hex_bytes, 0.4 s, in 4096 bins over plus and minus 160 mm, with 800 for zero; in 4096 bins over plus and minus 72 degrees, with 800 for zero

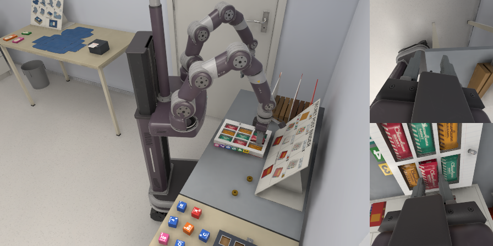R 327 968 962, 0 100 0, 45 0 90, 32. L 340 934 1469, 0 100 -1, 77 0 -64, 46. Base. Camera 1016, -3 66 75, 100 5 0

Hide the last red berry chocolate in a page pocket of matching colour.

7FF803854800800800B0D800800800800800800828800800800
